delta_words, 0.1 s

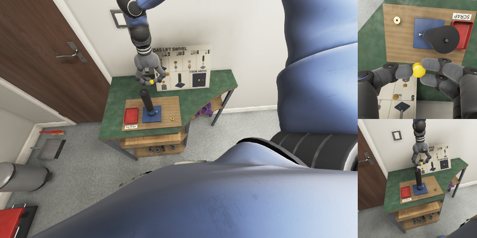R -148 503 505, -1 100 0, -100 -1 -10, 12, tips 0 -19 158, 15 16 160, -15 16 160. Base. Camera 763, 0 88 48, 100 0 0

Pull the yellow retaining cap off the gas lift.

R right 17 down 41 away 26 tipaway 0 close 12t500512494i500489494m500489494 B500500500
